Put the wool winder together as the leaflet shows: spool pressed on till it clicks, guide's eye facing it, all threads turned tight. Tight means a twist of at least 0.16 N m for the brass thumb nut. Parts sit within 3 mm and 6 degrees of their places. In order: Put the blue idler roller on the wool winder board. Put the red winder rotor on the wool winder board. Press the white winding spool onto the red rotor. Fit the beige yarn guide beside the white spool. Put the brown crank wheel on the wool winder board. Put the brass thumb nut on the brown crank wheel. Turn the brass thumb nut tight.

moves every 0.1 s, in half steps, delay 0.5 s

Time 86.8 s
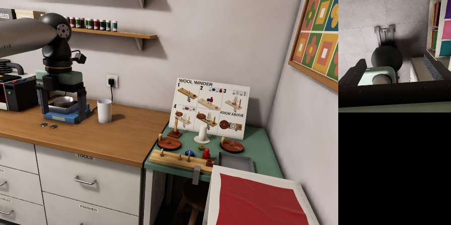C521 R430567395500600500597500476110e382535323

hold
R500496500
R500486500e500486500
R500474500e500470500
R500462500e500460500
R500452500e501460503
R500448500e501460503
R500456500e501460503
R500460500e500460500
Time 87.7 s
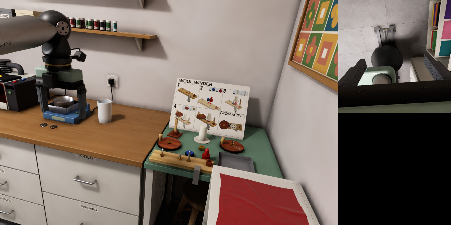C521 R430563395500600500597500476110e382532323

R500462500e500460500
R500460500e500460500
R500462500e500460500
R500460500e500460500
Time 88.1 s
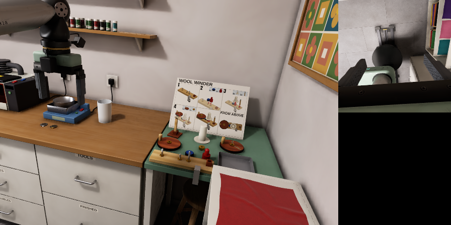C521 R430553395500600500597500476110e382523324

R500460500e500460500
R500462500e500460500
R500462500e500460500
R500464500e499460497
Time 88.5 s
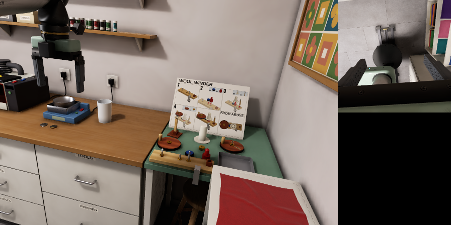C521 R430545395500600500597500476110e382514324

R500474500e498460495
R500488500e499476497
hold
hold
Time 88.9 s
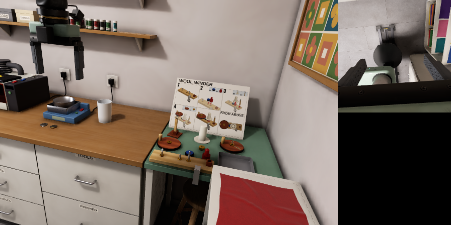C521 R430536395500600500597500476110e382505324

hold
hold
hold
B503500495
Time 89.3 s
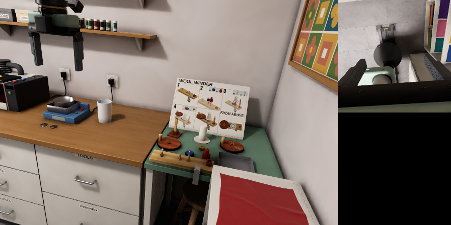C521 R430533395500600500597500476110e381500323

B510500485
B520500472
B529501458
B536502447
B542503438
B546506432
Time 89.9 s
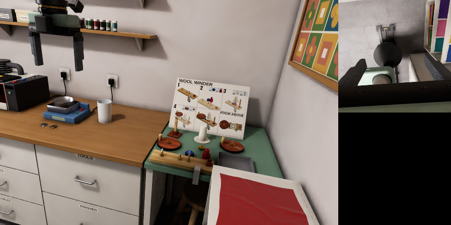C521 R431532395500600500597500475110e382500325

B548509428
B548511427
B546514429
B542516432
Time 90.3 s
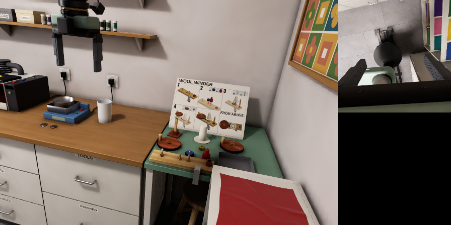C521 R447532399500600500592500462110e390500337

B536515439
B529514448
B520511459
B509505471
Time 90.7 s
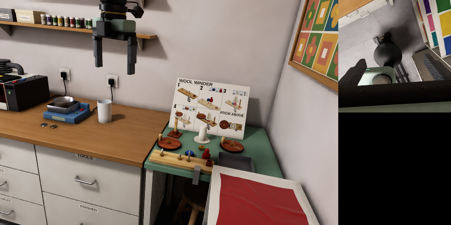C521 R471532402500600500582500442110e400500354

B501501485
hold
hold
hold
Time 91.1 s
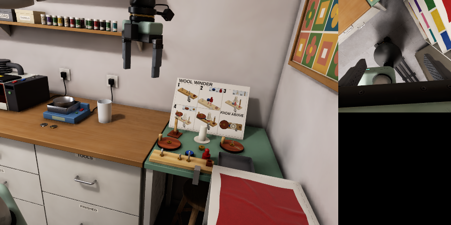C521 R485532400500600500570500429110e407500365

hold
hold
R509518516503498497500
R517538536507494492500
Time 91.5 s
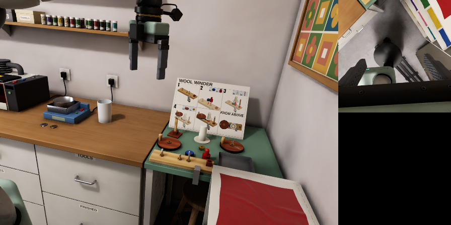C521 R488532397500600500567500426110e407500364

R524556556513490488500
R528568568516490485500
R533576574516490485500
R534578576517488483500
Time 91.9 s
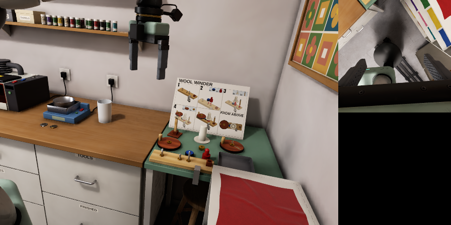C521 R488533397500600500567500426110e407500365

R534578576519486483500
R532576576521488484500
R533574574518488485500
R530568570518488485500
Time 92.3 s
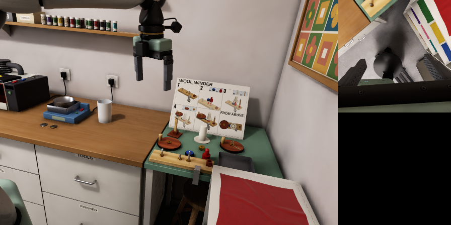C521 R494546410509599510572500431110e408500366

R524556556515492488500
R517538536511496493500
R508518518506498496500
hold
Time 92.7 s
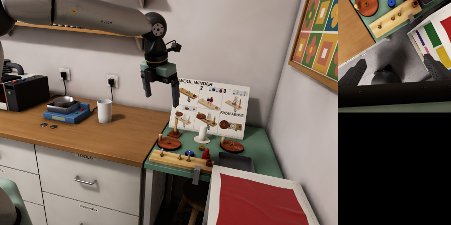C521 R501563427519595524578500438110e412501370

hold
hold
R510520512499498502460
R523544525497498503460
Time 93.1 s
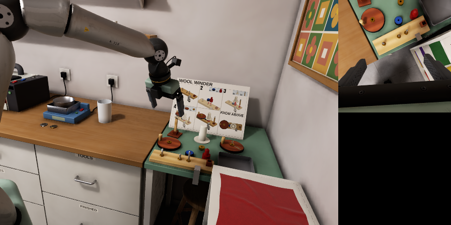C521 R506574437524591534582500442110e415503373

R536566536492498505468
R540576542489496507500
R543584546486496510500
R543586546484496509500
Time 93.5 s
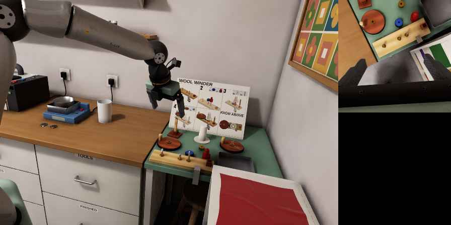C521 R506574438524591534582500443110e417504373

R542586547484496509500
R543586546486496510500
R543586546486494510500
R543584546485494507500
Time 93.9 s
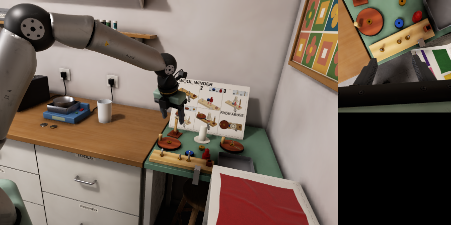C521 R514590446519594528583500445067e431513385

R543582546485496507500
R542578543487498506500
R534566534492498504500
R525544526497498501500
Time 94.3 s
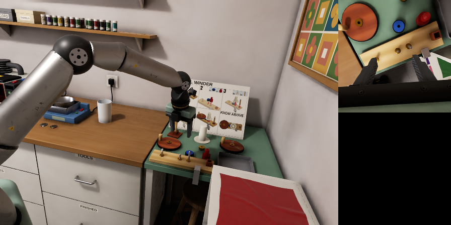C521 R524609456510598517585501447067e447531399

R514520514
hold
hold
hold
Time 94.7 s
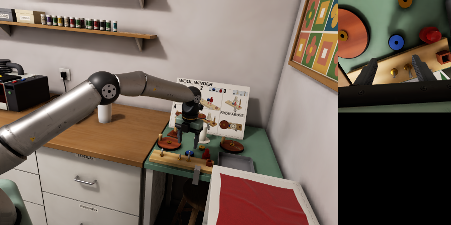C521 R533627465504600507587500450067e459557410

R501518503
R501532503
R501536503
R499526502
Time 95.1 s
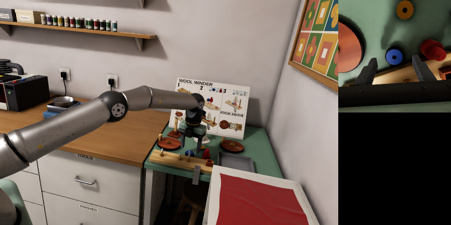C521 R535631468503600506587500451067e461563411

R499518502
hold
hold
R500498500500500500460
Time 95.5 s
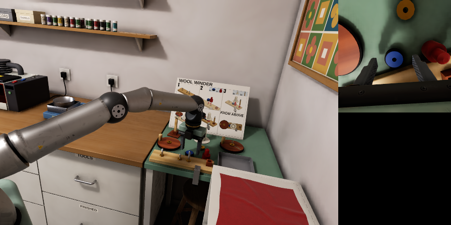C521 R536635468503600506587500451067e461565412

R502498501500500500460
R502500501500500500460
R500502500500500500490
R498500499500500500490
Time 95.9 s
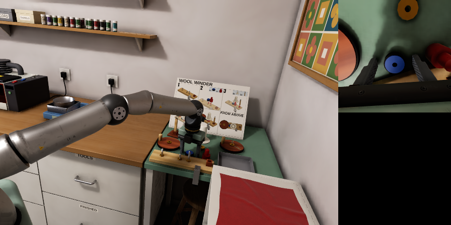C521 R536638468504600506587500451067e461566412

R500500500500500500490
hold
hold
hold
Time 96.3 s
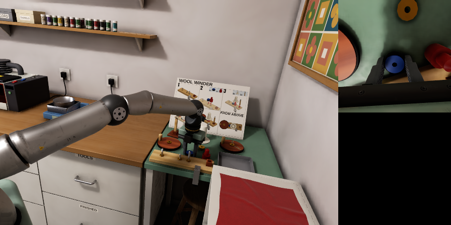C521 R536638469504600506587500451038e461566412

hold
hold
R498480499500502500500
R497458497500504500500
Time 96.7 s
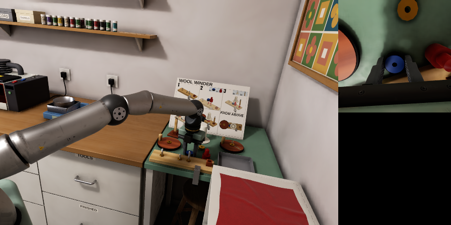C521 R536638469504600506587500451038e461566412

R490436486500514500500
R482424474499524502500
R468424460500528500500
R459442449500528500500
R456478446499528502500
R463516450497526501500
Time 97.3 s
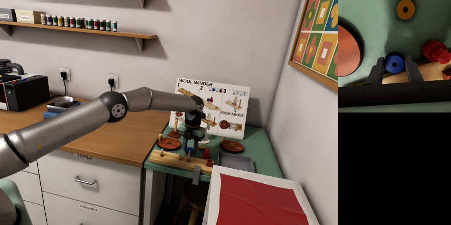C521 R535630467504600506584500446038e460560411

R477534470497516501500
R491532488500508500500
R501522498
R500506500
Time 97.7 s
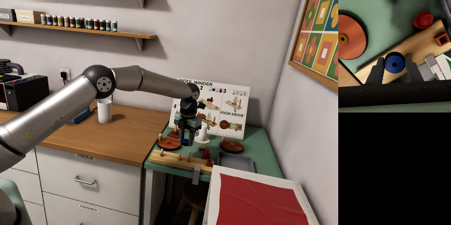C521 R527618457505600506571500429038e450539405

hold
hold
R500506500
R502514501
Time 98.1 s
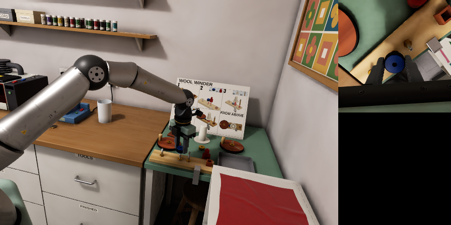C521 R524625453505600505564500423038e448536405

R502524501
R500530500
R500532500
R500528500
R500516500
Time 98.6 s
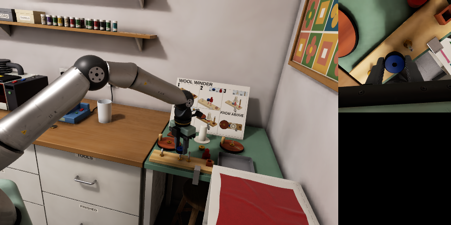C521 R523626453505600505565500424038e449537405

hold
hold
R500504500500500500518
hold
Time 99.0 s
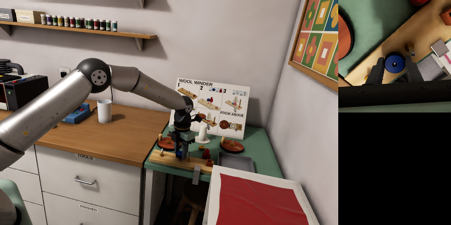C521 R524632453505600505565500424038e450539406

R500502500
hold
hold
hold
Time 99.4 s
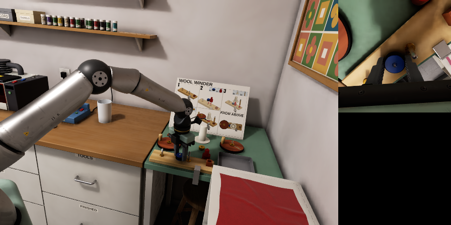C521 R524633453506600505565500424053e450539406

R500476500
R500450500
R506426500501502498500
R521416506504504495490
R553432513508508490500
R585462518512512485500
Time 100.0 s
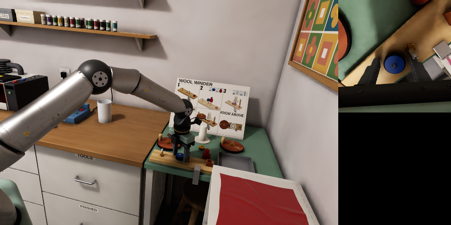C521 R524633453505600505565500424056e450539406

R600496524513512483500
R595516524513512483500
R572528520509508488500
R545528512505504493500
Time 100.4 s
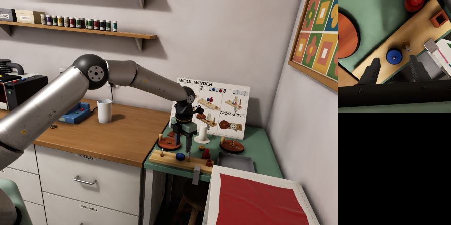C521 R527616454509599507563500422046e449536403

R521518508
R507508505
hold
hold
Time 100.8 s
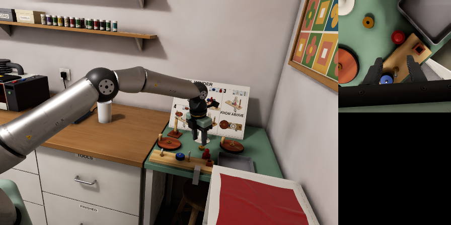C521 R547616458521597514555500417046e458550405

R505522504
R511544506
R512554507
R510544508
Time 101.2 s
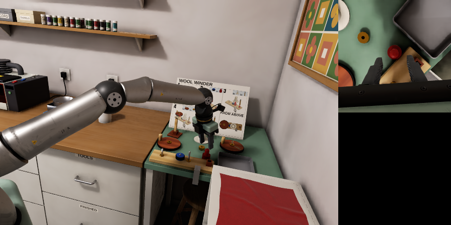C521 R551619460523596515555500416046e460554406

R505526504
hold
hold
R500500500501500498460
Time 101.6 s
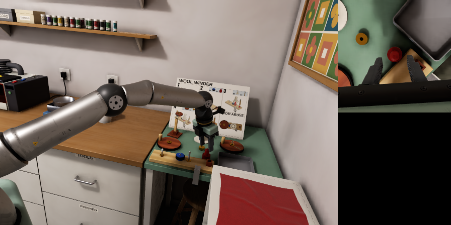C521 R553627461523596514555500416046e463559407

R500500500501500498460
R500498500500500500460
hold
hold
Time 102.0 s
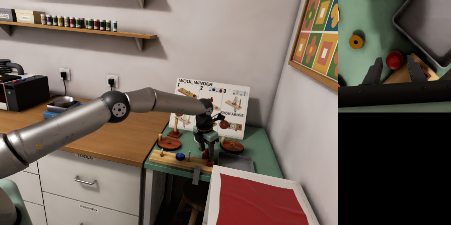C521 R554630461523596515555500416046e463561407

R500500500500500500460
hold
hold
hold
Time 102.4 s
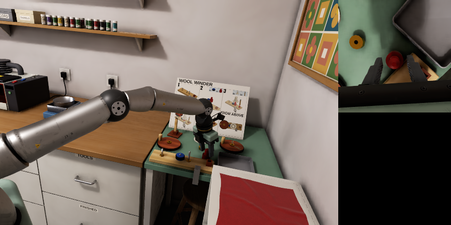C521 R554630461523596515555500416046e463561407

hold
R498476499
R492450497
R471428485
R450424473
R430432464e430384481
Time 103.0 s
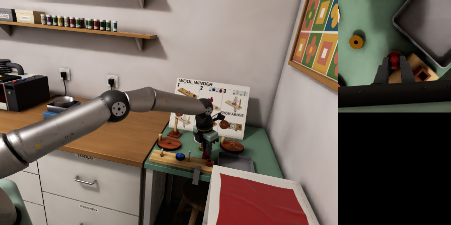C521 R554630461523596515555500416019e463561407

R421456460
R434482465
R456502475
R479510488
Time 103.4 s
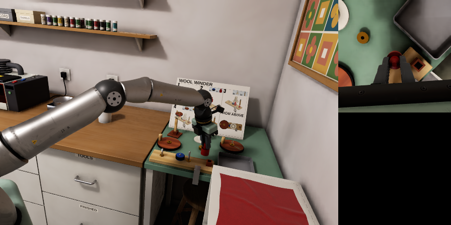C521 R548616458524596515555500416019e457546404

hold
hold
hold
R500506500
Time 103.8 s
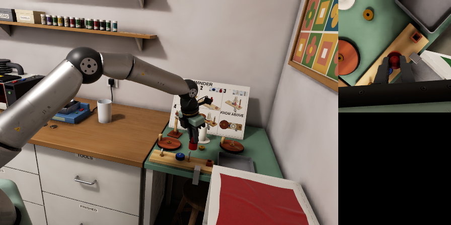C521 R534611451524596515555500416019e444529400

R502514501
R502524501
R500532500
R500540500
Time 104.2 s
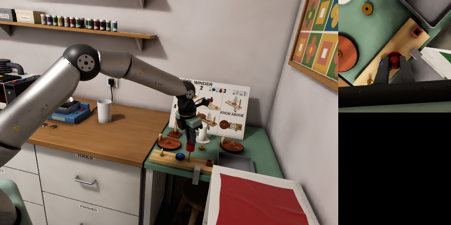C521 R533611451523596515555500416019e444528400

R500542500
R500536500
R500530500
R500516500
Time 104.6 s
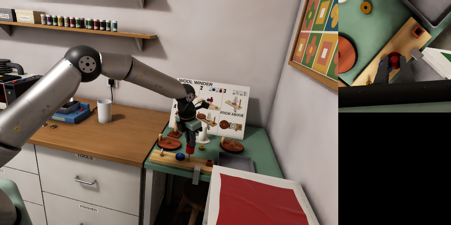C521 R533616451523596515555500416019e445530401

R500504500
hold
hold
R500504500500500500517
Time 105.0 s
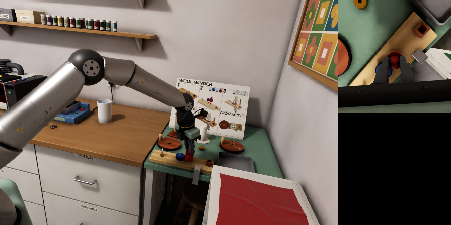C521 R533625451523596515555500416019e447532402

hold
hold
hold
hold
hold
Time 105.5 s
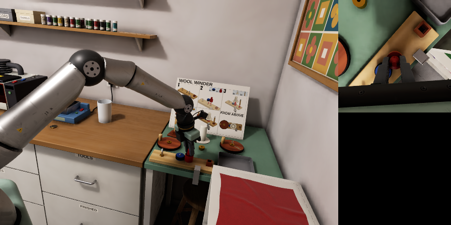C521 R533625451523596515555500416033e447532402

R500476500
R502452505501500498500
R506430517507498492500
R512424536513494483527
R522434563517492476500
R527460589519492473500
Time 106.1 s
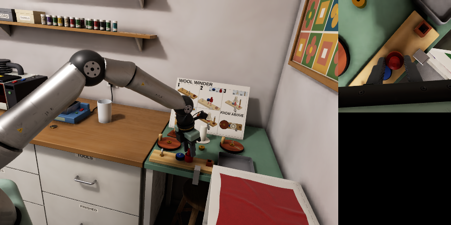C521 R533625451523596515555500416036e446532402

R531488601520492473500
R530506603523490472500
R531520601523490472500
R528528598523490472500
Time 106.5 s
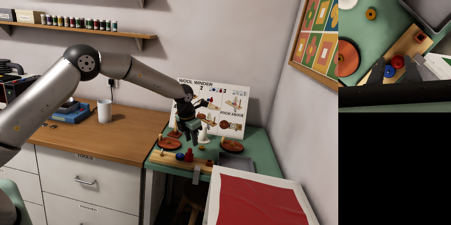C521 R535609457532592522557500418061e443528400

R527534595522492474500
R526536586521492478500
R517532570514494486500
R513524545507498492500
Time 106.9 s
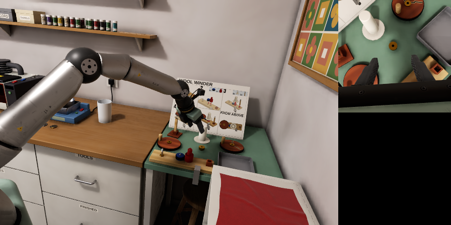C521 R543608481549578540563500423063e445535407

R506514525
hold
hold
hold
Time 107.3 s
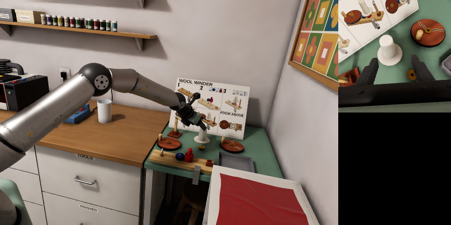C521 R548614498557564552567500426063e450548413

R516518514
R530534528
R534544534
R530532528
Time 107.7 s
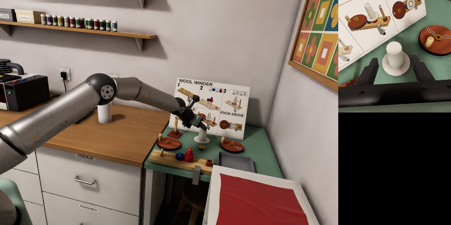C521 R550617503558562553568500426063e451551415

R519522518
hold
hold
R500500500500500500460
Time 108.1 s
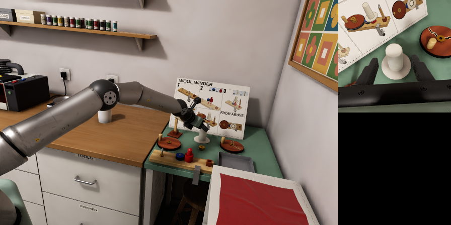C521 R554622507558562553568500426063e455564419

R500500500500500500460
R500500500500500500460
R500500500500500500490
R500500500500500500490
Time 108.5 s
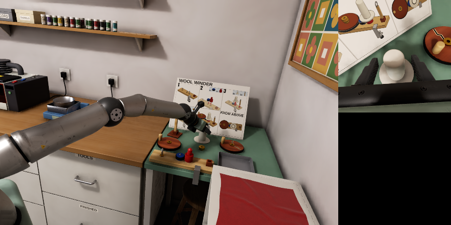C521 R557625510558562553568500426063e456571420

R500500500500500500490
hold
hold
hold
hold
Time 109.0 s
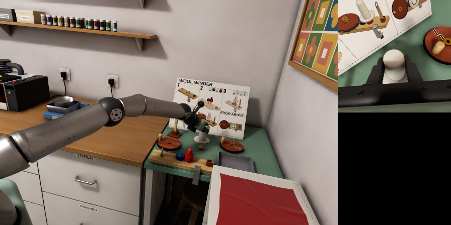C521 R557625510558562553568500426037e456571420

R496478492
R492454480
R483440453
R474444426
R465446410
R462454407
R462462405
R463464403
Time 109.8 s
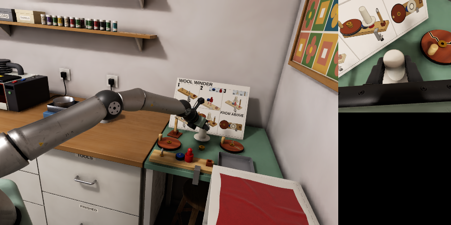C521 R555617505558561553568500426037e454559417

R461468403
R462474401
R464482401
R466490407
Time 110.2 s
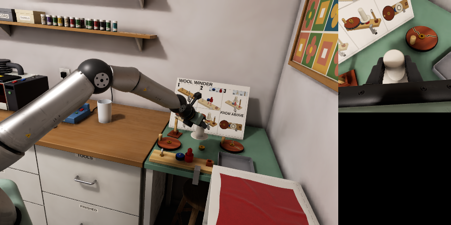C521 R546606482558561553568500426037e449534400

R474504431
R484516458
R494516481
hold
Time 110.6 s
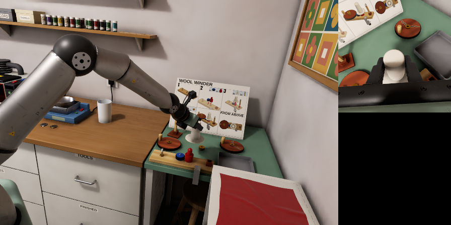C521 R538601462558561553568500426037e444519381

hold
R500500500
hold
R502506501
